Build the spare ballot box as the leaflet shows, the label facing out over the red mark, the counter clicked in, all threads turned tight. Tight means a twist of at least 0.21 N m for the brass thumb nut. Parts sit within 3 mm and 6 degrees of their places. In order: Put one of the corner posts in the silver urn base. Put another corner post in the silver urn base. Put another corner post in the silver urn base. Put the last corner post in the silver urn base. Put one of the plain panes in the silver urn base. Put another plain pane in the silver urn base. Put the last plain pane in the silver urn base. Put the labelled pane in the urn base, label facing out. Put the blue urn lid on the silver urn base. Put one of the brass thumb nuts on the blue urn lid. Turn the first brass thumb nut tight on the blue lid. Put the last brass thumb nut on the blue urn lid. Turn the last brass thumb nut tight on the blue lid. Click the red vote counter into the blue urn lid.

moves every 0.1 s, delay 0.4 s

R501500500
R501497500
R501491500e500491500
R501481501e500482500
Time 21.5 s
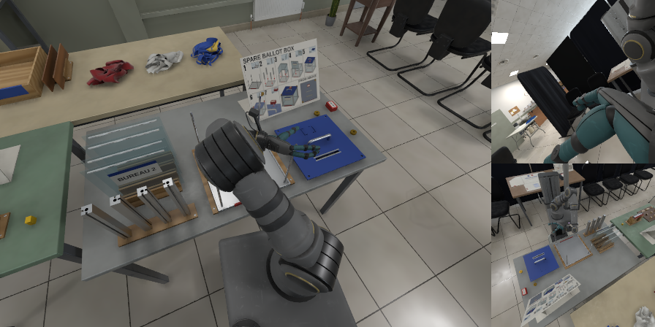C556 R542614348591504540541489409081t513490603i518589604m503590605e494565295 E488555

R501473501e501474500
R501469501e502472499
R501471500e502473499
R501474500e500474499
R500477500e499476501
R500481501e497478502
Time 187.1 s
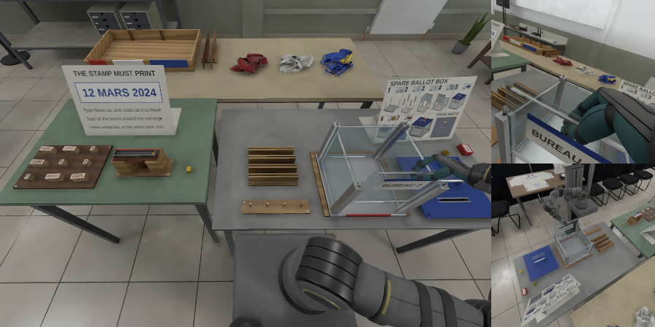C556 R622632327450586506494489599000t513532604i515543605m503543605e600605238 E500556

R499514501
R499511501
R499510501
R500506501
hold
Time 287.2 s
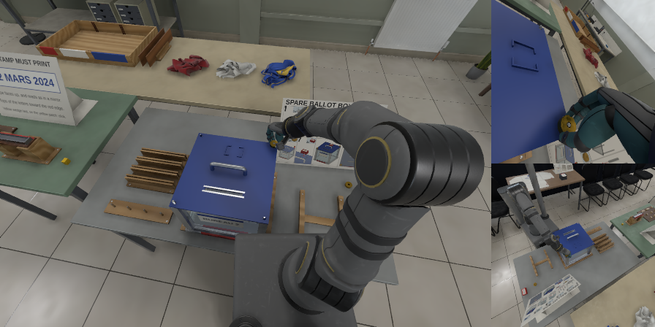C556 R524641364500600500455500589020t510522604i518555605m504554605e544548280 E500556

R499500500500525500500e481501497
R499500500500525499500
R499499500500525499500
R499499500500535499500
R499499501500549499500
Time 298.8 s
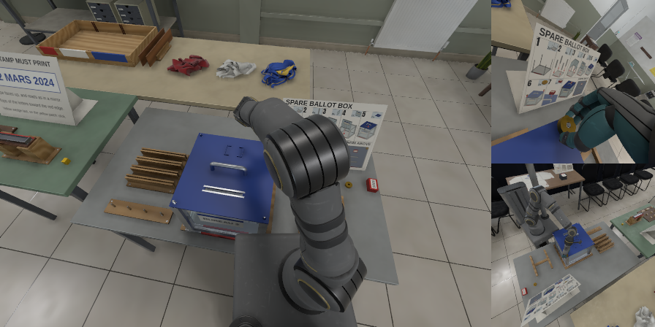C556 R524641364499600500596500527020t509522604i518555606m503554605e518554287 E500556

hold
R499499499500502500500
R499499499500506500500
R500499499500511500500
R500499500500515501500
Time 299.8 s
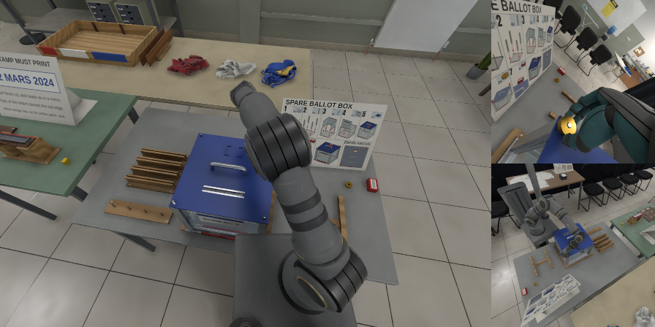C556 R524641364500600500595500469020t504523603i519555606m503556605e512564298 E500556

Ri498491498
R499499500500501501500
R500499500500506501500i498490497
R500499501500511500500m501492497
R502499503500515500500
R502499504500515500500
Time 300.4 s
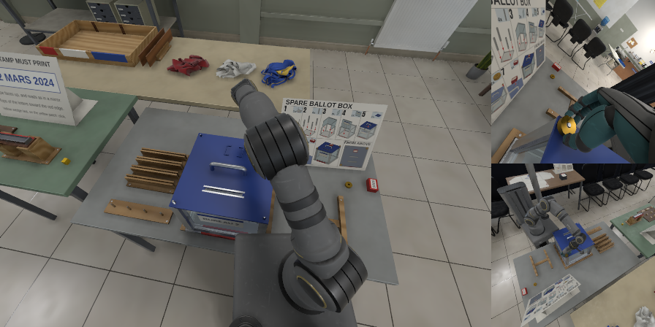C556 R524641364500600500593500463019t504523603i519556606m503555605e511566300 E500556

R502499504500511500500
hold
hold
hold
Rt506509498i499494499m500497499
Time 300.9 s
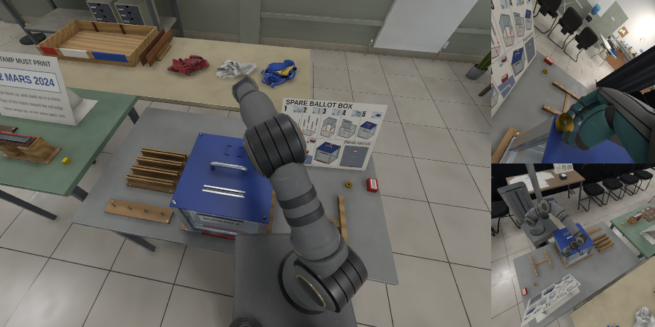C556 R523641364500600499586500450017t507525603i518557606m503552604e512568303 E500556

R503499504t501500500i500500501m500499500
Rt501499500i500501500m500501500
Rt502498500i500501499m500501499
Rt502498500i500502499m500502499
Rt502498500i500503499m500502499
Rt504493500i500506499m501507500
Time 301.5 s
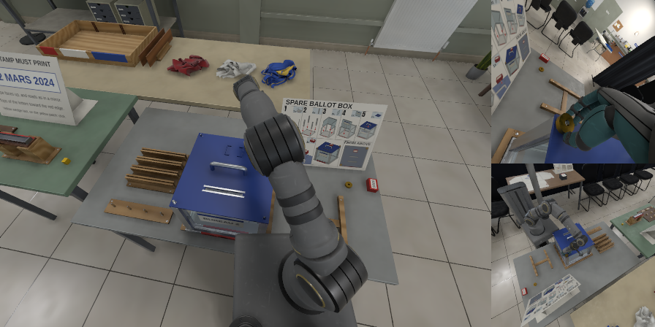C556 R523641364500600499584499445018t504525603i518559607m503553605e512569304 E500556

Rt507492501i500503500m501508501
Rt506495501m501507501
Rt503499501i500499500m500502501
Rm500499500
Rt501501500
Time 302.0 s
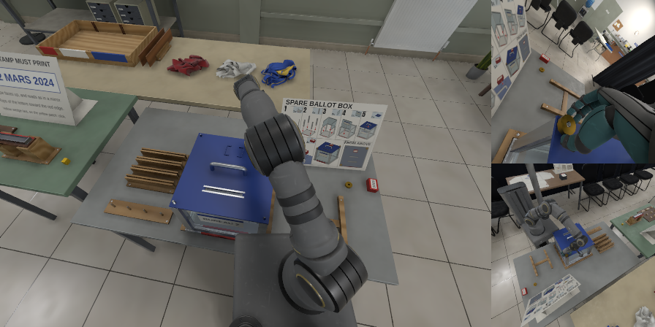C556 R523641364500600500584500445030t507519603i518563605m503560604e512569303 E500556

Rm500499500
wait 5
R502500500
hold
hold
hold
hold
R501487500t500495500i500505500m500505500
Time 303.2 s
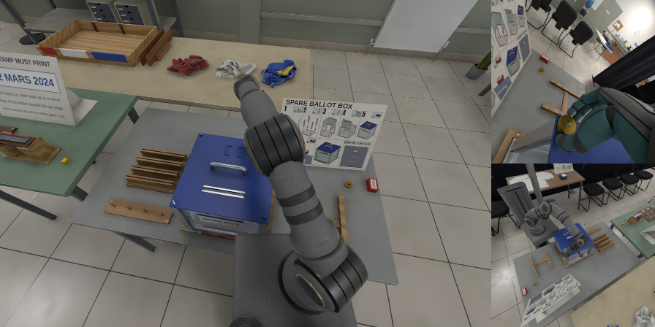C556 R524641364500600500584499445034t513516604i518563605m504563605e512569303 E500556

R502474500
R507459499501496501500
R514455499500491501500
R529466497500482500500
R542482496500474500500t500499500
R552495495500468500500
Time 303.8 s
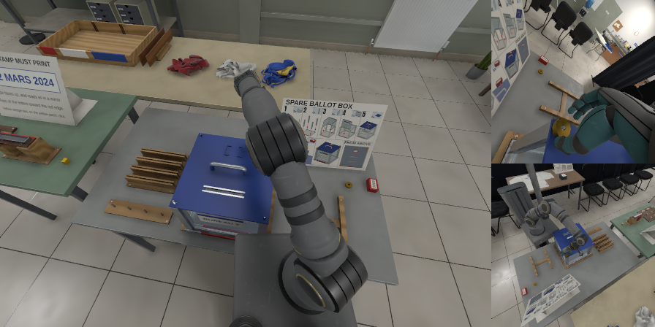C556 R524636364500600500584500445042t513513604i518567606m504567605e512568303 E500556

R555499495500465500500
R555500495500465499500
R555500495500465500500
R555500494500465500500
R555500494500465500500
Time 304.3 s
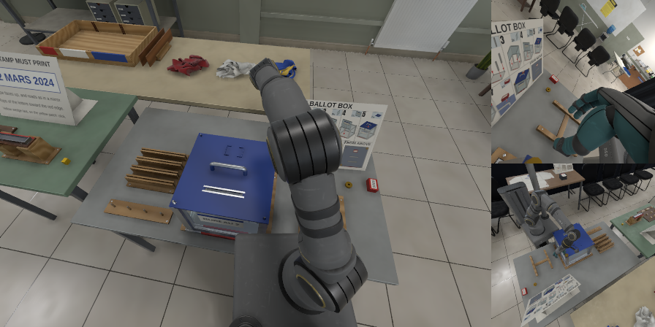C556 R539625363499600500597501476044t512511604i518568605m504568605e519557293 E500556

R554500494500465500500
R554500495500465500500
R554500495500466500500
R553500495501466500500
R550500495501468500500
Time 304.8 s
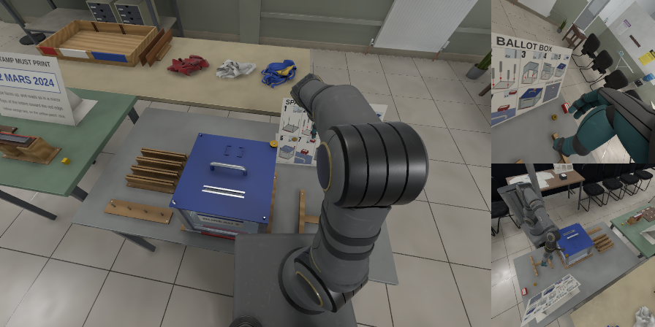C556 R563625361500600500596500529044t512511604i518568605m504568605e532548280 E500556

R546500496501470500500
R544499496500472500500
R544499497500473499500
R544501496500472499500e522506516
R545508497500471500500
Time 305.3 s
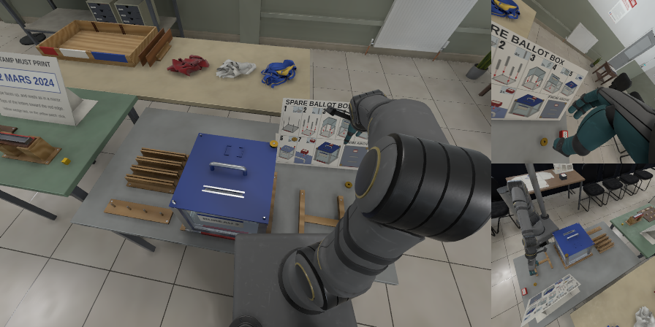C556 R585625359499600500569501572044t512511604i518568605m504568605e541546273 E500556

R546517496501470500500
R536534498501476500500
R522550499502485500500
R508562500
R502566500
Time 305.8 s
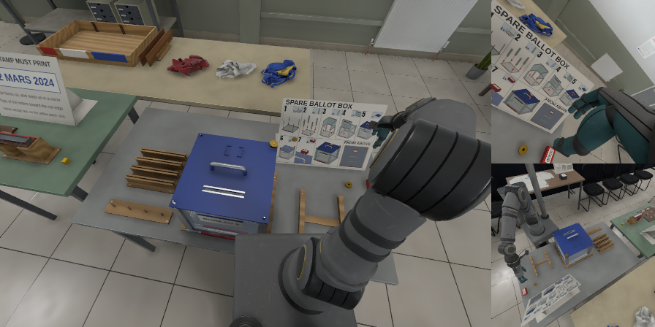C556 R605627357500600499534501594044t512511604i518568605m504568605e548548279 E500556

R500567499
R499566499
R500566500
R500566500
R500564500e532536512
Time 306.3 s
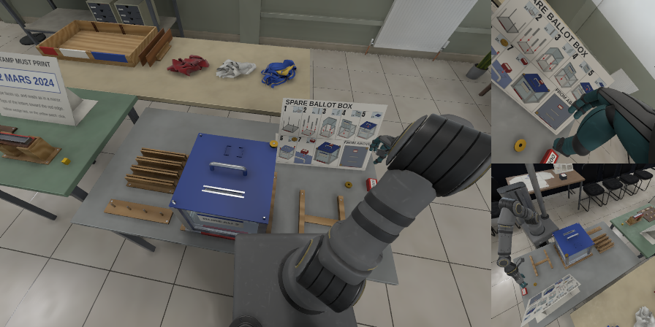C556 R612650357500600500517500599044t512511604i518568605m504568605e562556289 E500556

R500559500
R500549500
R500536501
R500521501
hold
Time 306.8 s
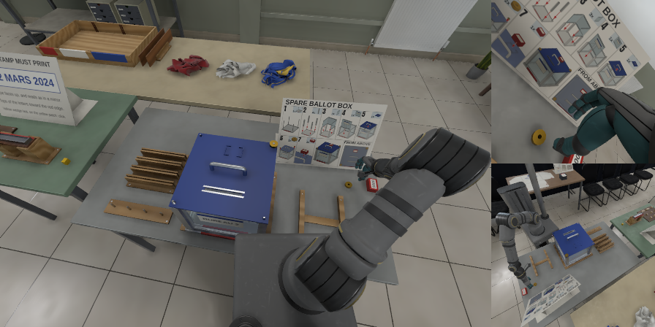C556 R612679356499600500517500599044t512511604i518568605m504568605e576569295 E500556

hold
hold
hold
hold
hold
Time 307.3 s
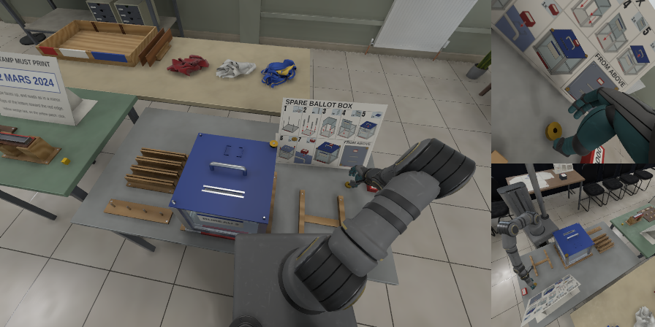C556 R612691356500600500517500599044t512511604i518568605m504568605e582579299 E500556

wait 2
R500511501
R500522501500499500500
R500530501
R500527501
R500517500
hold
R500501500
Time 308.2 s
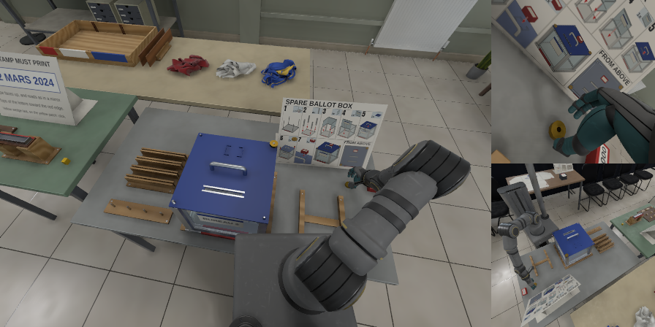C556 R612696357500600500516500599044t512511604i518568605m504568605e583581300 E500556

R500500501
hold
Rt500503500i500497500m500497500
Rt500505500i500495500m500495500
Rt500505500i500495500m500495500
Rt500505500i500494500m500495500
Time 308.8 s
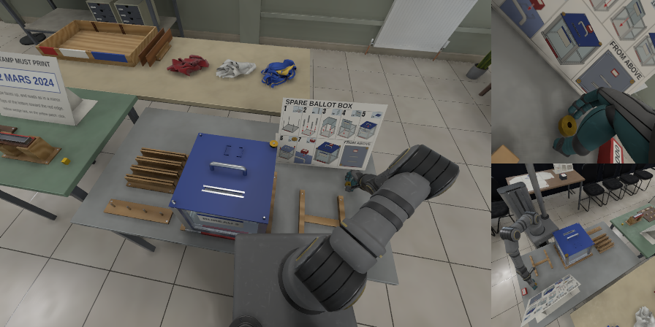C556 R612702357500600500516500599044t512511604i518568605m504568605e585587302 E500556

Rt500504500i500494500m500495500
Rt500504500i500494500m500495500
Rt500504500i500494500m500495500
Rt500504500i500494500m500495500
Rt500499500i500499500m500495500
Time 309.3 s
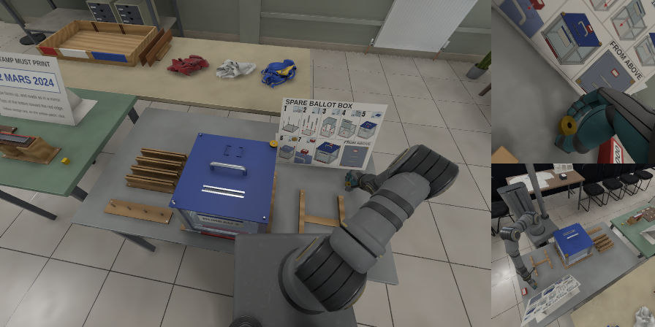C556 R612702357500600500516500599034t513516604i518562606m504562605e585587302 E500556

Rt500505499i499496499m500499499
Rt501515496i499491497m500497498
Rt502524493i499485495m500495498
Rt502524492i499485494m500493497
Rt502524492i499484494m500491497
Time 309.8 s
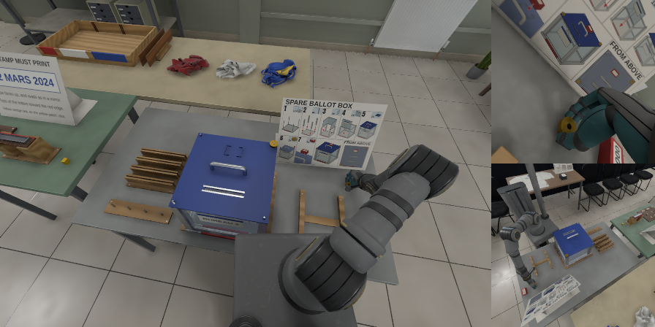C556 R612702357500600500516500599024t513519605i518556606m504556606e585587302 E500556

Rt502523492
hold
hold
Rt503523492
hold
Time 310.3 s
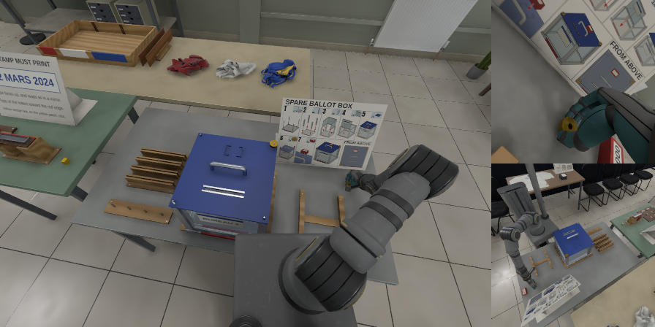C556 R612702357500600500516500599021t513522604i518554605m503556605e585587302 E500556

hold
hold
hold
Rt501523492
hold
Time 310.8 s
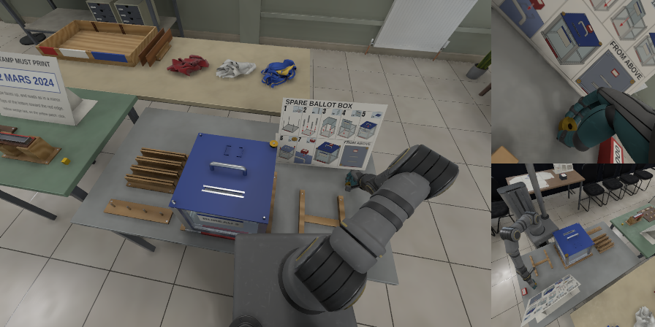C556 R612702357500600500516500599020t514522604i518554605m503555605e585587302 E500556

hold
hold
R500491500
R500482500
R500472500
R499469500
